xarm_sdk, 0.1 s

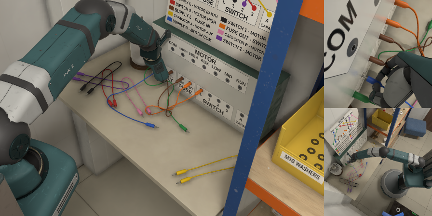R 775 -88 872, 67 38 -64, -38 -57 -73, 0, tips 17 36 106, 18 56 109, 7 45 63. Base. Camera -258 -393 1717, 69 19 -70, 27 -96 1
arm.set_servo_cartesian([775.0, -87.9, 872.5, -131.4, -14.1, -48.6])
arm.set_gripper_position(0)
arm.move_thumb(17.3, 35.7, 106.4)
arm.move_index(18.4, 55.9, 109.0)
arm.move_middle(6.7, 45.2, 62.9)
base.move(0.0, 0.0, 0.0)

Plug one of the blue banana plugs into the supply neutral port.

arm.set_servo_cartesian([776.5, -89.5, 873.4, -131.6, -14.1, -48.5])
arm.move_thumb(20.4, 55.5, 94.4)
arm.move_index(23.0, 37.3, 95.4)
arm.move_middle(6.7, 45.2, 63.0)
